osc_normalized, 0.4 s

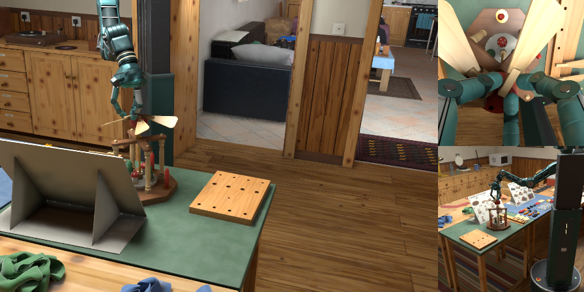R 147 588 1056, 3 0 -100, 30 -95 1, 19, tips 0 -20 152, 14 8 152, -14 8 151. Base. Camera 473 1877 1502, -41 -83 -38, -90 43 5

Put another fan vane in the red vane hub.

[0.000, 0.001, 0.012, 0.000, 0.000, 0.000, 0.70, 0.000, 0.009, 0.002, 0.015, 0.006, 0.006, -0.017, 0.007, 0.007, 0.000, 0.000, 0.000]
